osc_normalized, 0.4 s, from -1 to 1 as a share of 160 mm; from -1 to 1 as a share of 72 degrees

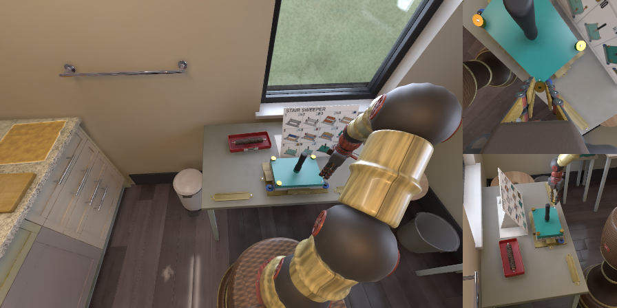R 398 -401 156, 0 1 -100, 60 -80 0, 23. Base. Camera 45 167 951, 58 -16 -80, -27 -96 0

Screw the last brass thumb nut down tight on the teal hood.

[-0.013, -0.001, -0.073, 0.001, 0.001, 0.075, 0.80, 0.000, 0.000, 0.000]
